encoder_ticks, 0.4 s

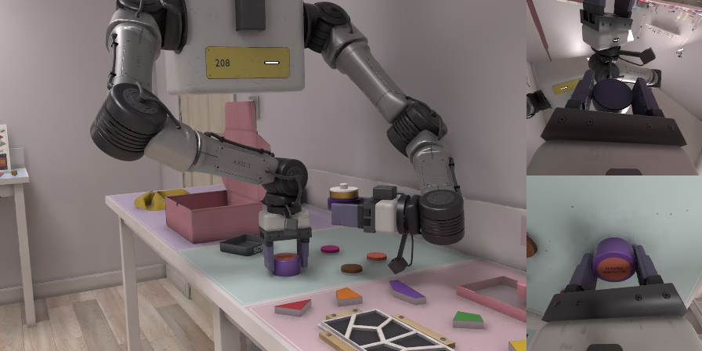R joints 57 19 -112 107 49 -72 -69, 306 -30 844, 0 0 -100, -17 -99 0, 58. L joints 45 15 -68 53 134 -105 -110, 425 34 960, -79 -61 0, 61 -79 0, 58. Torso joints 565. Base. Camera 1272 -516 1165, -90 41 -13, 42 91 -3
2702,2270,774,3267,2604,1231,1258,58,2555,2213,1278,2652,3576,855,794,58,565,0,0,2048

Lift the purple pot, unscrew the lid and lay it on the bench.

2700,2269,773,3264,2603,1232,1257,73,2555,2213,1278,2652,3576,855,794,48,565,0,0,2048
